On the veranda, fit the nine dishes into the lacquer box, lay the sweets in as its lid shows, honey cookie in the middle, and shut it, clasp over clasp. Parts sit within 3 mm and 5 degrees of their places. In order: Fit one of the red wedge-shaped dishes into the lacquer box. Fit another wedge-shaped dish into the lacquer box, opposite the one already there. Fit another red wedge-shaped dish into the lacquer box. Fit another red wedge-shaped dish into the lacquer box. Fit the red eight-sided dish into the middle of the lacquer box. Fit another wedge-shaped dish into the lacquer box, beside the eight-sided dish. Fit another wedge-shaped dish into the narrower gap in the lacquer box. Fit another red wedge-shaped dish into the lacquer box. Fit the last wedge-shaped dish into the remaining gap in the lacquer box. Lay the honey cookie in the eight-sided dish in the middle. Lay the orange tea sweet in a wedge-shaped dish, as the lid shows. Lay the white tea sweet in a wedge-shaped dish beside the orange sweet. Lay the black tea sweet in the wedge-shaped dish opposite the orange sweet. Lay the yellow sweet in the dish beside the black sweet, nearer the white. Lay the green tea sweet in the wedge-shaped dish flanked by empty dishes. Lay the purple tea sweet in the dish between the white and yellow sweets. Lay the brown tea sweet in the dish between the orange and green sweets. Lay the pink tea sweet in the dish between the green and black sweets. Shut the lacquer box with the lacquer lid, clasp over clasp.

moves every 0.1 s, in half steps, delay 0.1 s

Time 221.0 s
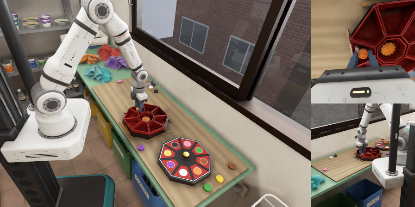C537 R486682473499600499554500416031e448542448

R500520500
R500512500
hold
hold
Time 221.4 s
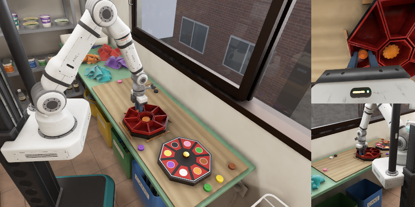C537 R486686474499600499554500416031e451544450

R500500500500498500504
hold
R500500500500500500500
hold
hold
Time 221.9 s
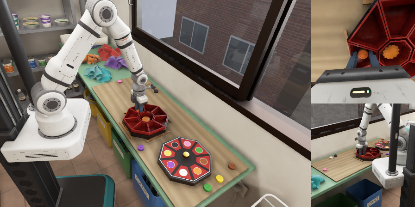C537 R486686474499600499554500416035e451545451

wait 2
R500486500
R500468500
R500448500
R498438500
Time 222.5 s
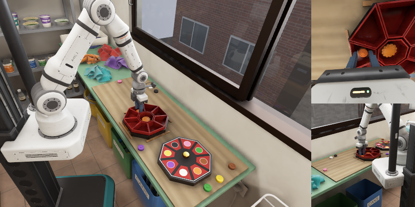C537 R486682474499600499554500416035e450543449

R501446508
R504464520500500500510
R511484549
R518496577
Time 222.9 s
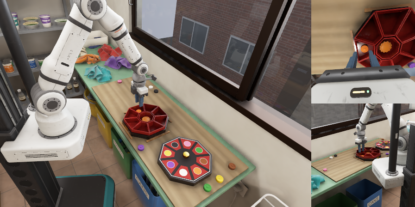C537 R487672476499600500554500416036e443538446

R520500598
R523500610
R524500614
R526500616
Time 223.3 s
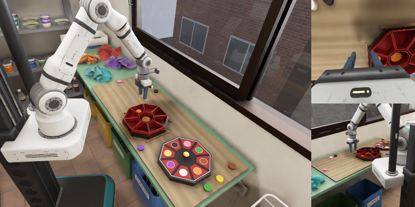C537 R492672497499600499554499416045e445543455

R526500616
R524502616
R524506614
R526514614
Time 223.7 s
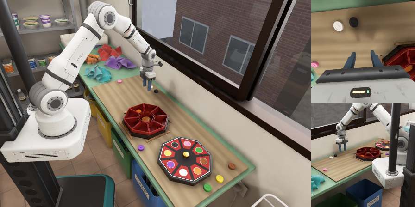C537 R497672521499600499554499416045e448553468

R525524606
R520532596
R516532573
R509528547
